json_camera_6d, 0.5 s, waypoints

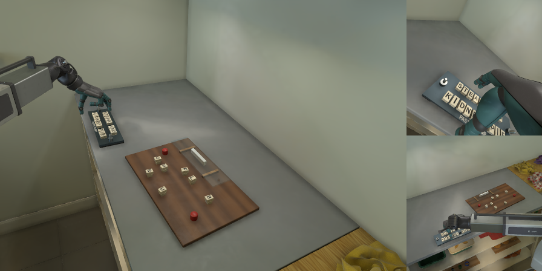R -460 -113 1204, -6 84 54, 89 -20 41, 93, tips 15 -9 122, 24 103 119, 6 104 123, -8 31 79, -18 32 70. Base. Camera 654, 6 -84 -54
{"arm": {"position": [-0.460, -0.113, 1.204], "rotation": [-0.452, -0.506, 0.734, 0.890, -0.203, 0.408], "gripper": 0.093, "thumb": [0.015, -0.009, 0.122], "index": [0.024, 0.103, 0.119], "middle": [0.006, 0.104, 0.123], "ring": [-0.008, 0.031, 0.079], "little": [-0.018, 0.032, 0.070]}, "base": [0.000, 0.000, 0.000]}

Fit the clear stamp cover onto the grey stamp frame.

{"arm": {"position": [-0.360, -0.080, 1.156], "rotation": [-0.476, -0.501, 0.723, 0.878, -0.217, 0.428], "gripper": 0.060, "thumb": [0.015, 0.010, 0.122], "index": [0.024, 0.084, 0.123], "middle": [0.006, 0.082, 0.123], "ring": [-0.008, 0.031, 0.078], "little": [-0.018, 0.033, 0.071]}, "base": [0.000, 0.000, 0.000]}
